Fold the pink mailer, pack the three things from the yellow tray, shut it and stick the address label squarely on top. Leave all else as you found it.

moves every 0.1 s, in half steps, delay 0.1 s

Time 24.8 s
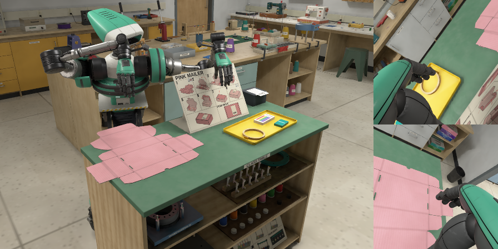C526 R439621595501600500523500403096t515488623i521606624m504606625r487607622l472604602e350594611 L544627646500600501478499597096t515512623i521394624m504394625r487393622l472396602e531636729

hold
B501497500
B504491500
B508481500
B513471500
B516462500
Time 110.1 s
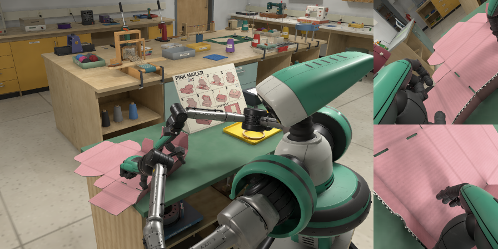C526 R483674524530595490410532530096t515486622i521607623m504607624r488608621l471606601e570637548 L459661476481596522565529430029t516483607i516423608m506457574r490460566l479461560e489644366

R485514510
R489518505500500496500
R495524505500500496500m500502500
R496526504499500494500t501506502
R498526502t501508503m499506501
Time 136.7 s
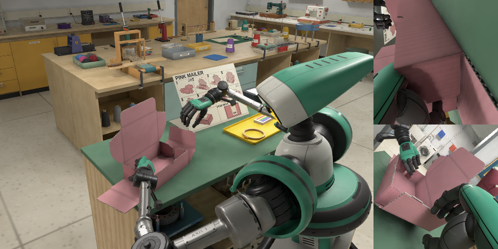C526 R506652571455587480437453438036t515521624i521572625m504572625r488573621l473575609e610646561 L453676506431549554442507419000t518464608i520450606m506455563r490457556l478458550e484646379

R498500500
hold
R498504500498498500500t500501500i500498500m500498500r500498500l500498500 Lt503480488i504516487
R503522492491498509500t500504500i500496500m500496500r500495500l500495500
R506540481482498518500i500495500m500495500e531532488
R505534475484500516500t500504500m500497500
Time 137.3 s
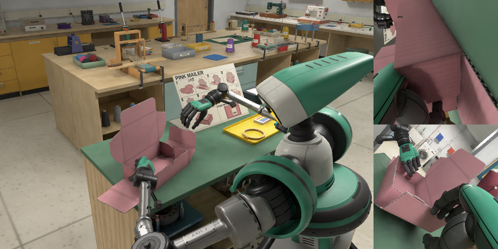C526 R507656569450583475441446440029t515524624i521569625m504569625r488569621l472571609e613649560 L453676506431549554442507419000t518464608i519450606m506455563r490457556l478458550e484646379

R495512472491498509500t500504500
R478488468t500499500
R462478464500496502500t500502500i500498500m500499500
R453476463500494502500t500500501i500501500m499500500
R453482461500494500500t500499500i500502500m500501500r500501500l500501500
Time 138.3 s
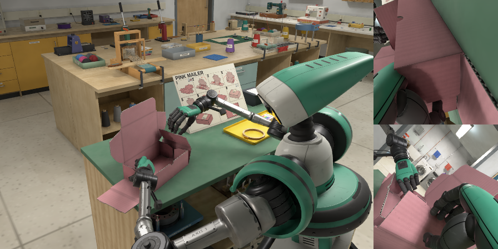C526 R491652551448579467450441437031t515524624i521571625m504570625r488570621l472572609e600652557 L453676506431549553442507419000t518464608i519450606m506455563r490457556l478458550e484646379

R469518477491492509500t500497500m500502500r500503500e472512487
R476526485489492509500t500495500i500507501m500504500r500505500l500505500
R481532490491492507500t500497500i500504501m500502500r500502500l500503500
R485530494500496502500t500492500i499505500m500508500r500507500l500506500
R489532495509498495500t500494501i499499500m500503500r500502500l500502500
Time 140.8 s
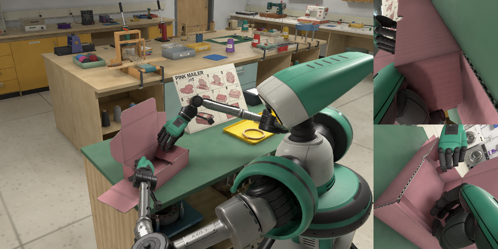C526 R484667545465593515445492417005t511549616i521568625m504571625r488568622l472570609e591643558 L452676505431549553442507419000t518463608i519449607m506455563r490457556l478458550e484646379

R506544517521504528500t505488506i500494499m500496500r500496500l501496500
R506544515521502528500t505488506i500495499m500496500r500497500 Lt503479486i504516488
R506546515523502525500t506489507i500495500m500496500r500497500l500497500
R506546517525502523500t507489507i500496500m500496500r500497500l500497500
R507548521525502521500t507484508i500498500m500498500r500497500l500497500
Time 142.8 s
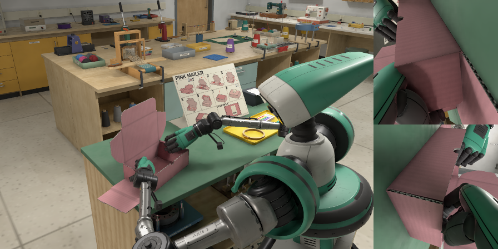C526 R485670547433560544445499417000t499556614i520555624m504560625r487555622l472556609e610650559 L453676506431549553442507419000t518463608i519449607m506455563r490457556l478458550e484646379

R493508509498500498500 L493508509498500498500
R493508509498500498500
hold
Rm500495498 L496508500
hold
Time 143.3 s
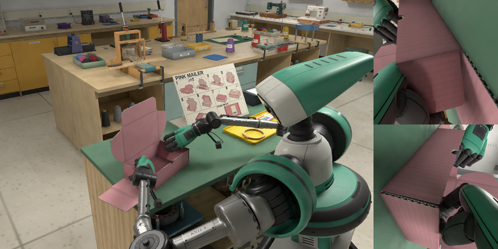C526 R484669547432559544445499416000t504554616i520551623m504560626r487553622l472555609e610650559 L453676507432551553442507419000t518463608i519449607m506455563r490457556l478458550e483645380

R503516506
Ri500498500
Rt512502501i500495499m500493497 L496508500502500502500
Rt513512495i499490496m500490495 L496510498502500504500
R502516504499502494500t513513494 L494514499503500508500
R498510500502502480500t513514494i500490495m501489495r500498500l501498500 L494516499505498507500
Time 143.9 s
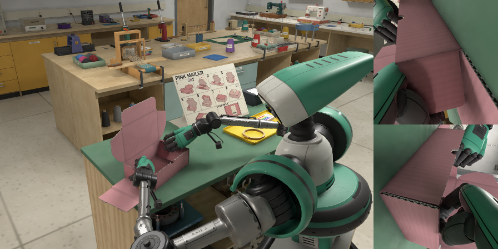C526 R484669547432559544445499416000t504555617i520550623m504560626r487553622l472555609e610650559 L453676507432550554442508419000t518463608i519449607m506455563r490457556l478458550e484645379

R494504497504502467500t512512495i500492496 L494518499505498507500
R491498493505502461500t509503500i500497499m501490496r500501500l501500500 Lt503480485i504516488
R491490493505504461500t506488505i500508503m499493497r500504500l500504500 L494520497
R491486493505508461500t504481507i501512504m499495498r500506500l500506500 L494520497503500506500
R491486493505510461500t504481507i501512504m499497499r500505500l500506500
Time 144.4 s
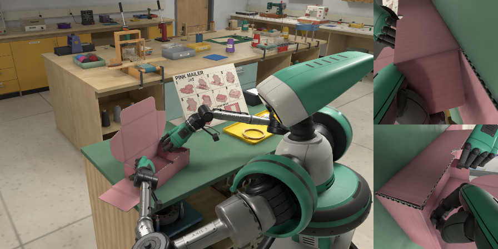C526 R483669546453574548446518418000t509553618i520548622m504560627r487554622l473556609e595644559 L453675507430547554442508419000t518463608i519449607m506455563r490457556l478458550e484646379

R491486493507510459500t505485505m500499499
R489486495505510461500t505490502i500505501m500502499r500503500l500503500
R492488497502510466500t505491502m500502500
R494490499499508472500t504490502i500503500m500503500r500503500l500503500 L494520497
R496492502494506481500t504489502i500504500m500504500r500504500l500504500
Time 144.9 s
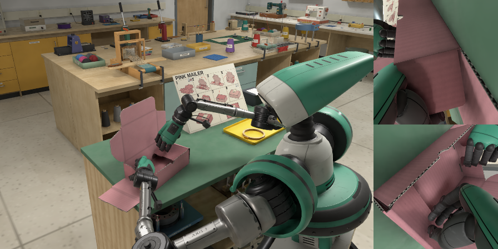C526 R482666544482583553449538423007t514537623i521559625m504559625r487559622l473562609e578636554 L452675507431547554442508419000t518463608i519449607m506455563r490457556l478458550e484646379

R498494504491504489500t504489501i500504500m500504500r500504500
R501496508489504493500t503487500i500508500m500507500r500507500l500506500
R503496510491504495500t502491500i500505500m500503500r500503500l500503500
R503498512492504497500t501488500i500510500m500507500r500507500l500507500
R503498512492502497500t498497500m500504500r500504500
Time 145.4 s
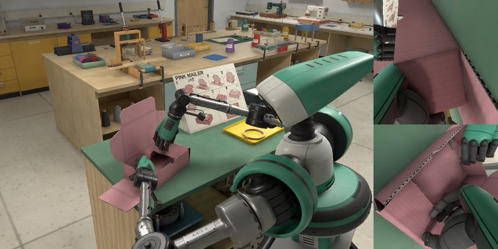C526 R483664545492588548449537422030t518522624i521567625m504566625r487566622l473568609e576634553 L453675507431547554442508419000t518463608i519449607m506455563r490457556l478458550e484646379

R503498512490502497500t498497500i501512500m500509500r500509500l500509500
R503498512490504497500t498501500m500505500r500505500l500505500
R503498512490504497500t499496500i501513499m500509500r500509500l500508500
R503498510490504497500t499495500i500510499r500507500l500507500
R501500508488504497500m500505500
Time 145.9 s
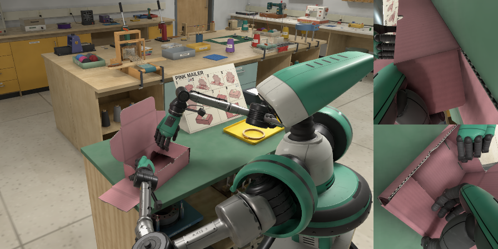C526 R485663548495592540448531421048t516517625i521582625m504577625r487577622l473579609e576634553 L452675507431547554442508419000t518463608i519449607m506455563r490457556l478458550e484646379

R501502506484504500500i500503500l500502500
R501506506479502507500i500500501
R501508506475500513500i500498501
R503512508472500517500i500497501
R503512508468500520500i500496501
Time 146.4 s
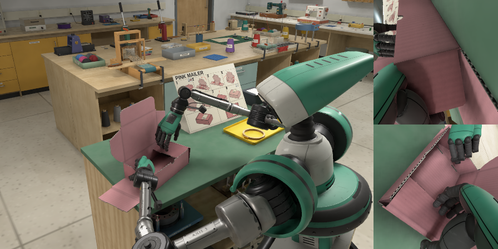C526 R485664549492596526446517418055t515513624i521587625m504580625r487581622l473583609e578637554 L452675507431547554442508419000t518463608i519449607m506455563r490457556l478458550e484646379

R503514508466502522500i500496500
R503514506467500524500i500495500
R503516506467500524500i500496500
R501514506470500522500i500496500e530532500
R500510504482500514500
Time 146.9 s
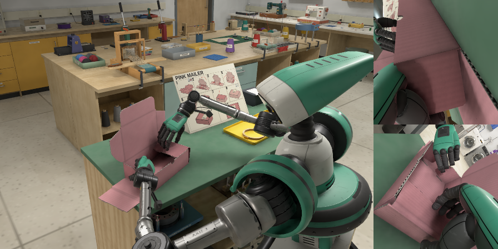C526 R486667549471596495446480418052t515513624i521581626m504580625r487581622l473583609e588648555 L452675507431547554442508419000t518463608i519449607m506455563r490457556l478458550e484646379

hold
hold
hold
hold
R494504499498500500500t500504500i500499500m500497500r500496500l500497500
R491504495496498502500t500505500i500497500m500499500r500494500l500494500
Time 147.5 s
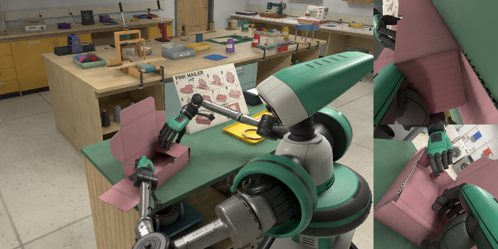C526 R486667549467594490447473420052t515513624i521580625m504580625r487581622l473583609e589649555 L452675507430547554442508419000t518463608i519449607m506455563r490457556l478458550e484646379

R491504493t500507500i500496500m500499500
R493504495500500498500t500507499i500495500m500498500r500496500l500496500
R493508495509500491500t501508499m500497500r500496500l500497500
R495512495518500486500t501508499i500495500m500496500l500497500
R496516498525500487500t501509499i500494499m500496500r500497500l500496500
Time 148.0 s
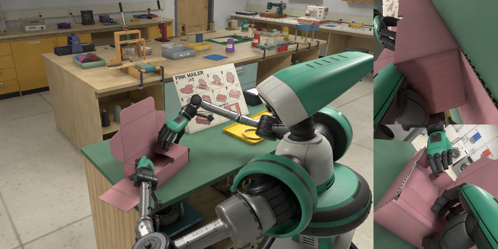C526 R485668548468594490447474419042t515519624i521576626m504577625r487574622l472576609e587649554 L453675507431547554442508419000t518463608i519449607m506455563r490457556l478458550e484646379

R498520502525500491500t501509499i500493499m500496500r500497500
R500518504525502503500t501510498i500492498m500496499r500497500l500497500
R502514502524502517500t501510498i499492499m500496499r500496500l500497500
R502514502523502525500t501510498i499492499m500496499l500497500
R502510502523502527500t501510498i500493499m500497500r500497500l500497500
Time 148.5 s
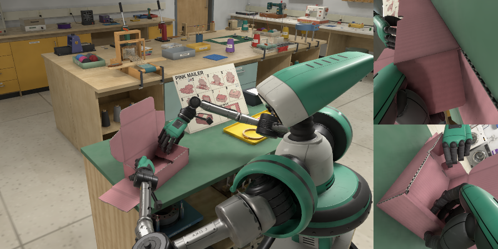C526 R485672549467593513446493416026t515528623i521569625m504570624r487568622l472570609e592649556 L452675507430547554442508419000t518463608i519449607m506455563r490457556l478458550e484646379

R500510502524502529500t501510498i500493499m500496500r500497500l500497500
R500508500524502529500t501510498i500493499m500496500l500497500
R500510502524502529500t502511497i500492498m500496499r500497500l500497500
R500510502523500527500t502512497i500492498m500496499r500497500l500497500
R500512504525500525500t502513496i500490497m500496499r500497500l500497500e542508501
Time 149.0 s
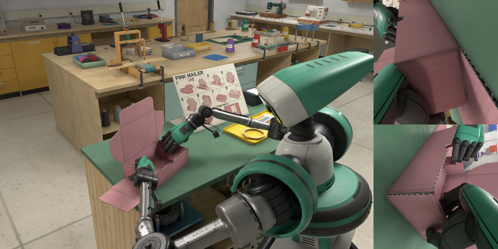C526 R485673550446578532445496416016t515533622i521565624m504564624r487564622l472566609e604654557 L452675507430547554442508419000t518463608i519449607m506455563r490457556l478458550e484647379

R501514508525500523500t502514496i499489497
R501514508518500514500t502515495i499487496m500497499r500498500l500498500
Rt502516494i499486496m501496499
Rt503517494i500485496
Rt503518494
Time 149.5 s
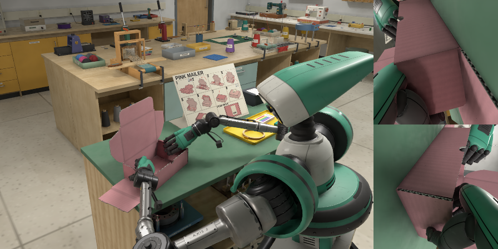C526 R485673550435564541446500416014t515535623i521565625m504563624r487561622l472563609e609654557 L452675506430547554442508419000t518463608i519449607m506455563r490457556l478458550e484647379

Rt503518493i500484495m500496498
R495514511t503519492i499483495m500495498
R493520511500500498500t503520492
R493524511500498498500
R493524511t503522491i499482494m500494498
R493522511
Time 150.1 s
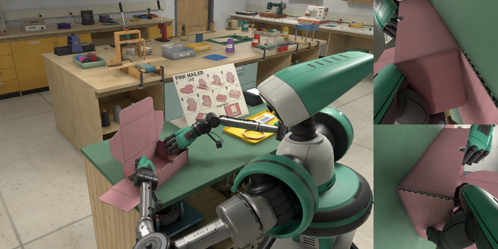C526 R485673550434564540447499415014t515535622i520565625m504562624r487561622l472563609e609655557 L452675506430547554443508419000t518463608i519449608m506455563r490457556l478458550e484647379

R493516511502500496500t504525489i500483495m500495498
R493510511
R493504511
R493500511
R493498509
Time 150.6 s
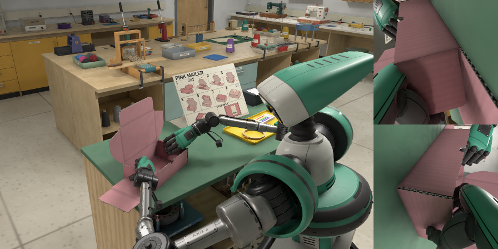C526 R485673551435564540448500415013t515536622i521566625m504563624r487561622l472563609e608654557 L452675506430547554442508419000t518463608i519449608m506455563r490457556l478458550e484647379

R495498509
R495498507
R497498506t502525489i499480494m501492498r500498500l500498500
hold
hold
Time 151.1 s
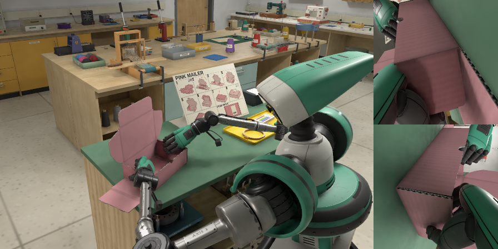C526 R484672551435565540448500415012t515536623i521565625m504562624r487560622l472561609e608654557 L452675506430547554443508419000t518463608i519449608m506455563r490457556l478458550e484647379

hold
R497508508t502523490i500482494
R497514508t501519492i500485495m500494497
R497520508502502502500t501516494i499487496m500495498
R497524508t500514495i499488496m500496498
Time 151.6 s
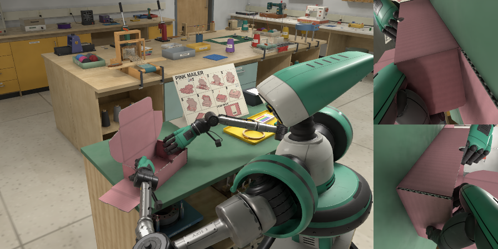C526 R484673551434564540448499415012t515536623i521564625m504562624r487559622l472561609e608654557 L452675506430547554443508418000t518463608i519449608m506455563r490457556l478458550e484647379

R497528508t500512496i499489497m500497499
R497534510502502498500t501512496i500490497
R497538510t502511497i500490498
R495542511502500498500i501491498m500497500r501498499
R495542511t504511497
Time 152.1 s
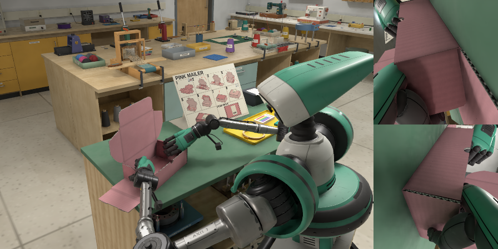C526 R484676551432561541448499415015t512534623i520566625m504563624r487559622l472561609e609656556 L452675506430547553443508418000t518463608i519449608m506455563r490457556l478458550e484647379

R497540512m500497499
R499540512502502496500t504511497
R499540512r500498499
hold
hold
R499530512t505519493i500486496m500495499r500497499
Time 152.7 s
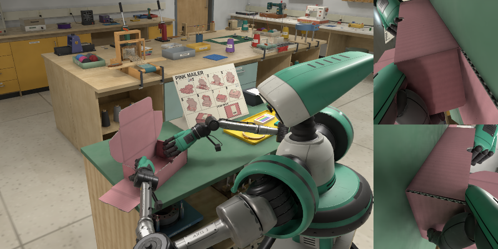C526 R484676550432562540448499415016t512534623i520566625m504563624r488559621l472561609e609656556 L452675506430547553443508418000t518463608i519449608m506455563r490457556l478458550e484647379

R499520512502502496500t506528488i500481494m501492498r500496499
R499514510501502494500t506529487i500480493m501492497
R499506510
R501500510
R501496508500500496500r501496498
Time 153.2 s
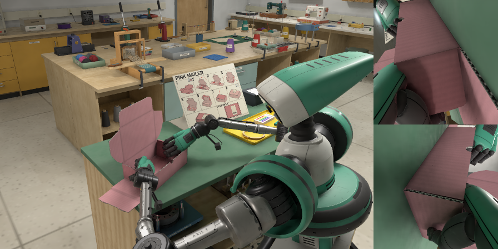C526 R484676551434563541447500415012t513536623i521564625m504562624r487559621l472561609e609656556 L452675506430547554443508418000t518463608i519449608m506455563r490457556l478458550e484647379

R499492506i499481494m500491498r501495498l500498500
R496488504
R498488502t503524489i499488496l501498500
R498490502t503526488m500493497l501498500
R498494504498500500500i499487495l501497499
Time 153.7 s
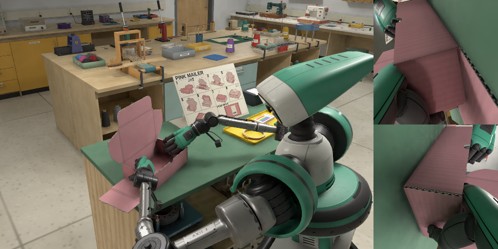C526 R484673551435565541448501415004t514539622i521558624m504559624r488559621l472559610e608654557 L452675506430547554442508419000t518463608i519449608m506455563r490457556l478458550e484646379

R498494504m500492497r500495498
hold
hold
hold
R498506504t503524489i499489496
R498512504t502520492i499491497m501494497l501498500
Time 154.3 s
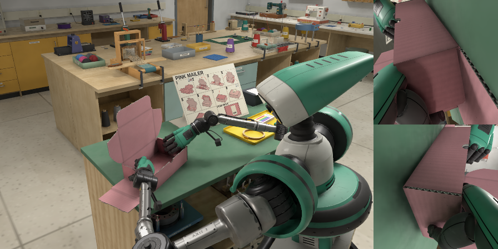C526 R484673551435565540448501415004t514539622i521557624m504558624r487559621l472559609e608654557 L452675506430547554442508419000t518463608i519449608m506455563r490457556l478458550e484646379

R496516504500500504500t501516494i499493498m501495498
R496518504t501514495i500494498r501496499
R496520504t500513495i500495498
R498520504500502502500t500512496i500495499m500496498r501497499
R498522502t499511496
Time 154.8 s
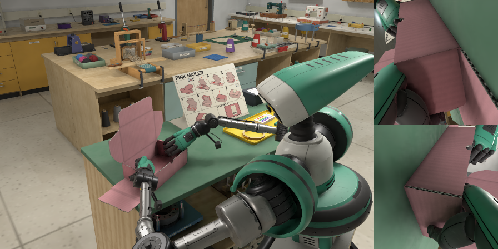C526 R484676552434564540448500415005t514538623i521558625m505558624r488558621l473558610e608655557 L452675507430547554442508419000t518463608i519449608m506455563r490457556l478458550e484646379

R496528504502500502500t500510496i500496499
R496534504502500502500
R496538504t503511497i499494498m500498500r500499500
R496538504
Rt504510497
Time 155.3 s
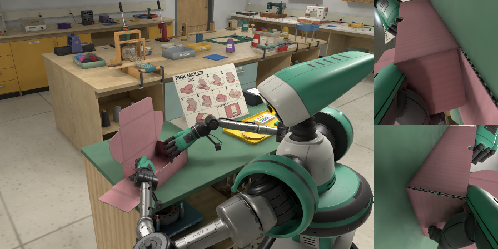C526 R484676551434563541447500415005t512538623i521558625m505558624r488558621l473558610e609656556 L452675506430548554443507418000t518463608i519449608m506455563r490457556l478458550e484647379

hold
hold
R495530507502498504500t502505498i500497499m500499499r500499500l500499500 L494518501502498504500t502489493i502509494
R493524507t500500501i500501500m500501500r500501500l500501500 L494516501500494500500t501500500i500501500
R493514509504498504500t500499500 L494510501498490496500t500501500i500499500
R493502509504496502500i500501500 L496506500495488495500
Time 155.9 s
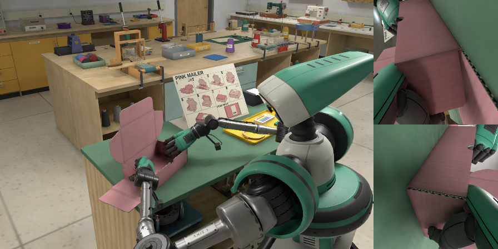C526 R484677551434564540447499415007t512536624i520558625m505559624r488559622l472558610e608656556 L452676506430550551445508417000t518463608i519449608m506455563r490457556l478458550e484648380

R493486509500496496500t500499499i500501500m500502500r500502500l500502500 L498498502495488493500t500501500i500499500
R493470505495498489500t500501500i500499500m500501500r500501500l500501500 L500490502493490489500
R496454500487500479500t500496500i500504500m500504500r500504500l500505500 L500480498490492483500t501506501i499492500m500500502r500501501l500501501
R498448498481500472500t500498500i500503500m500502500r500503500l500503500 L501472494489492477500t500503499i499495500m500502503r500501502
R496446498478502468500t500498500 L501470494486494469500t500506499i499491500m500502504r500503504l501502505
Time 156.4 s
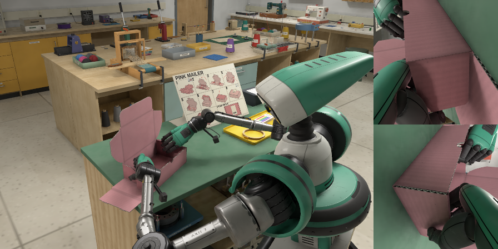C526 R483670553441573535449501414012t512534623i520561625m505562625r488562622l473562610e601651557 L452674506432561541453507412002t518467609i519444608m506455564r490457556l478459551e483647382

R496448498476504467500t503498501i501501500m499501500r499500500l500502500 L501470494486494465500t500502498i500497500m500501507r500502506l500501504
R496450496476504467500t503503500i501498500m499500500r500499500 L501470492488496463500t499506500i499492500m500500506r500501504l500501503
R495454491474504469500t502500501i500499501m500499501r500498500l500499500 L501472490490494463500t499502499i499497500m500499506r500500502l500500502
R487466477471504473500t501503500i500499500m500500501r500497500 L498476486490492463500t499507500i499492500r500500502
R477484460469504477500t501510497i500495498m500497499r500495500l500496500e448478484 L496482484490488465500t500503500i500497500l501500502
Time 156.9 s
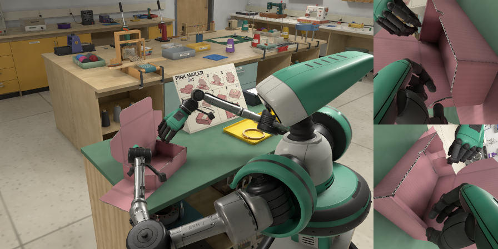C526 R483659551465592519447497415013t515534624i521561626m504562625r488562622l472563610e586642556 L453667503452582530461511409012t517473607i517435608m506457573r490460562l478460556e480641386

R462498434468504484500t500503501i500496500m500496500 L490488481492484467500t499508500i499493500m500500501r500500502
R452506417471506489500t500502500i500498500m500498500l500497500 L484488480494482466500t500502500i500497500r500500502l500500502
R457516429479504494500t501508497i500495499m500497499 L477490477496480466500t499506500i499493500r500500502l500500502
R474534455490504497500t500499500i500499500m500497500 L475490473496480466500t500501500i500497500r500500502
R490564481496502498500t501505498i500497499m500498499 L472492467494480468500t499504500i499495500
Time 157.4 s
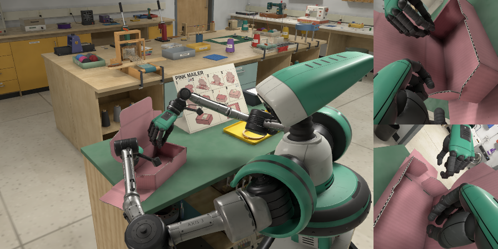C526 R474660534476597497443484419000t516542622i521556624m504559625r488557622l472559610e575643550 L450664497475595520478515404023t516480607i517427608m506457574r490460565l478460558e480640387

R499590494t499494502i500501501m500500501 L469492463494482470500t500501500i500498500l501500501
R502590500t500500501i500499500m501500500 L469496459493488475500t500503500i500497500
R502570500t501506498i500496499m500498499 L471504455493492479500
R500548500t500499500i500499500m500499500 L472522447492496485500e504494479
R502538500t500496501i500502501 L472544437493500491500
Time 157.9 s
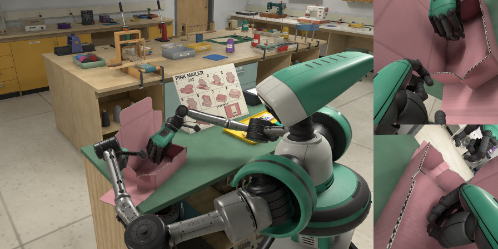C526 R473678532477597496442483420000t516543623i521554624m504556624r488557622l472559610e577651548 L444664487495599514493513401029t516483607i517423608m506457574r490460566l479461560e480638384

R500526500 L476566432493506493500
R500530500t499493503 L476574434495508495500
Rt500491503 L483554460
Rt500490503i500503501 L490524485
Rt500489504
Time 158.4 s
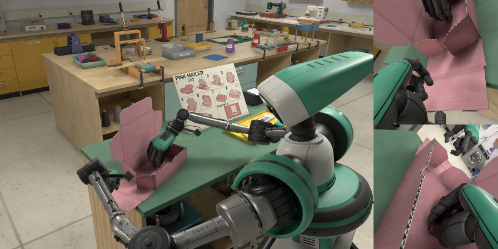C526 R473679532475597497442482420000t515543622i521555625m504557625r488557622l472559610e577651548 L440677473500600510490510401029t516484607i517423608m506457574r490460566l479461560e483641378

Rt500487504
Rt500486504i501504501
Rt501485504
R498532502t501484504
Rt501483504 L496500502
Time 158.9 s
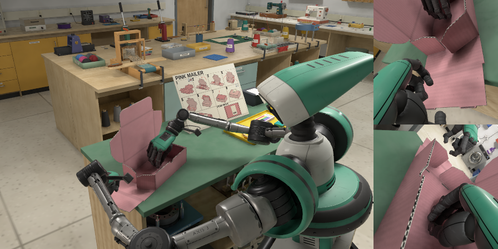C526 R473679532475597497442483420000t514543623i522558626m504557625r488557622l472559610e577651548 L440677473500600510490510401029t516484607i517423608m506457574r490460566l479461560e483641378

Rt501482504i500499500
Rt502481504
Rt502480504
Rt502479504i499499499
Rt502479505
Rt503478505i500499500 L500494504504506502500
Rt503478505 L511482505517516504500
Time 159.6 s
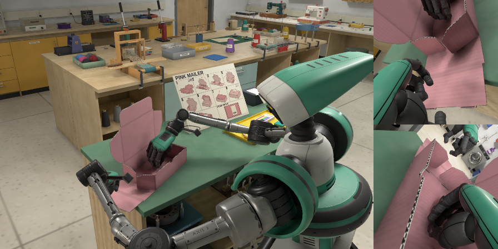C526 R473679532475597497442482420001t514541623i521557625m504557625r488557622l472559610e577651548 L440677473499600510490510401029t516484607i517423608m506457574r490460566l479461560e483641378

Rt503477504 L519474508525524505500
Rt503476504 L523472509529526507500
Rt503476504 L528474515529526507500
Rt503475504 L533480520527524507500
L538486528523522505500
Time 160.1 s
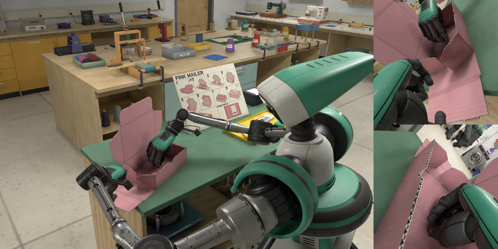C526 R473679532475597497443482420002t515540624i521556626m504557625r488557622l472559610e577651548 L446670475498595532469530410029t516484607i517423608m506457574r490460566l479461560e485643373

Rt503474504 L540492533516516502500
L542502547508510501500e499506510
Rt504474504 L544516565
L543524577
Rt504474504 L542526582
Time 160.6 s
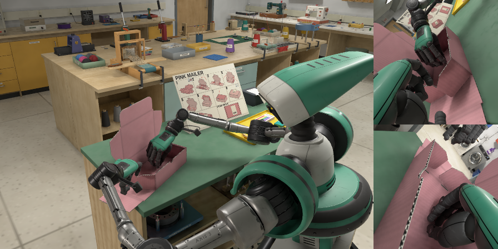C526 R473679531475597497443482420002t515539624i521556626m504557625r488557622l472559610e577651547 L457669487499591541459537417029t516484607i517423608m506457574r490460566l479461560e485646378

L535520576
Rt504473503 L530514567
L527508557
L524504550
L517504538e494500521
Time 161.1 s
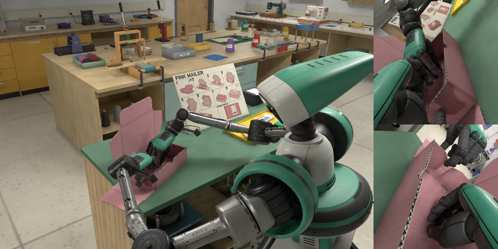C526 R473679531475597497443482420003t515539623i521556626m504557625r488557622l472559610e577651547 L465673502499591541459537416029t516484607i517423608m506457574r490460566l479461560e483649387

Rt504474504 L509506525e495498513
L491502495e501496490
L469496455e506494463
L450490421e509488441
Rt504474504 L447486408e512484432
